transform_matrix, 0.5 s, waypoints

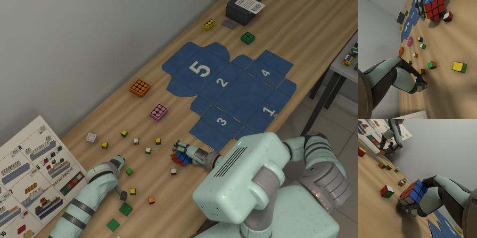R 456 -40 39, 53 27 -80, 73 34 59, 50, tips 12 11 104, 20 74 105, 5 74 105. L 506 189 55, 21 17 -96, -63 78 0, 7, tips 13 -24 105, 13 -50 105, 6 -37 57. Base. Camera -49 247 1185, 47 -26 -84, -49 -87 -1
right matrix: -0.432 0.731 0.528 0.456 0.902 0.337 0.270 -0.040 0.019 0.593 -0.805 0.039; gripper: 0.050; thumb: 0.012 0.011 0.104; index: 0.020 0.074 0.105; middle: 0.005 0.074 0.105
left matrix: -0.749 -0.630 0.207 0.506 -0.606 0.777 0.172 0.189 -0.269 0.003 -0.963 0.055; gripper: 0.007; thumb: 0.013 -0.024 0.105; index: 0.013 -0.050 0.105; middle: 0.006 -0.037 0.057
base: 0.000 0.000 0.000

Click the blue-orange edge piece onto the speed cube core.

right matrix: -0.432 0.736 0.521 0.454 0.902 0.339 0.268 -0.040 0.020 0.586 -0.810 0.024; gripper: 0.035; thumb: 0.018 0.059 0.084; index: 0.018 0.043 0.099; middle: 0.005 0.045 0.096
left matrix: -0.550 -0.610 0.570 0.493 -0.418 0.792 0.445 0.127 -0.723 0.006 -0.691 0.053; gripper: 0.000; thumb: 0.014 -0.036 0.101; index: 0.015 -0.040 0.102; middle: 0.006 -0.037 0.053
